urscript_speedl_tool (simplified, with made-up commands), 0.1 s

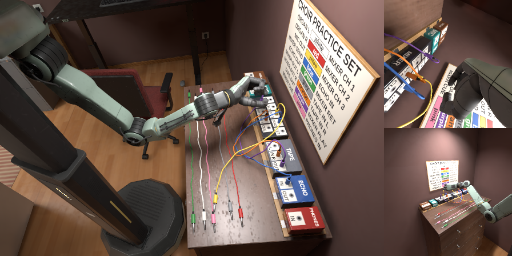R 216 618 649, 96 25 -15, 15 -2 99, 10, tips 22 36 129, 23 78 131, 8 53 90, -13 48 80. Base. Camera 797, -9 76 65, 99 12 0

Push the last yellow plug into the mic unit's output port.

speedl(in_tool([-0.079, -0.173, -0.059, 0.61, 0.04, 0.22]), a=5)
rq_move(234)
set_thumb([0.000, 0.000, 0.000])
set_index([0.000, 0.000, 0.000])
set_middle([0.000, 0.000, 0.000])
set_ring([0.000, 0.000, 0.000])
set_base([0.000, 0.000, 0.00])
